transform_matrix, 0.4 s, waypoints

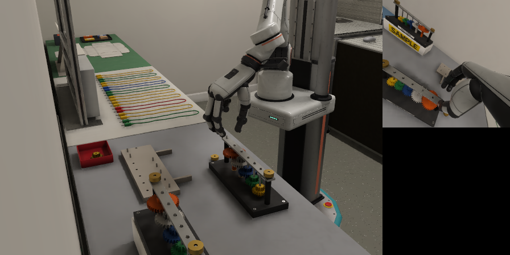R 592 268 957, 2 1 -100, 96 -29 1, 37, tips 22 37 176, 34 95 178, 9 96 178, -14 57 93, -30 56 84. Base. Camera 1369 1073 1452, -56 -72 -40, -78 63 -3
matrix: 0.292 0.956 0.017 0.592 0.956 -0.293 0.007 0.268 0.012 0.014 -1.000 0.957; gripper: 0.037; thumb: 0.022 0.037 0.176; index: 0.034 0.095 0.178; middle: 0.009 0.096 0.178; ring: -0.014 0.057 0.093; little: -0.030 0.056 0.084
base: 0.000 0.000 0.000

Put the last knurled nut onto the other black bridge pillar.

matrix: 0.301 0.954 0.004 0.567 0.954 -0.301 -0.002 0.180 -0.001 0.005 -1.000 0.943; thumb: 0.021 0.037 0.176; middle: 0.009 0.095 0.178
base: 0.000 0.000 -0.001
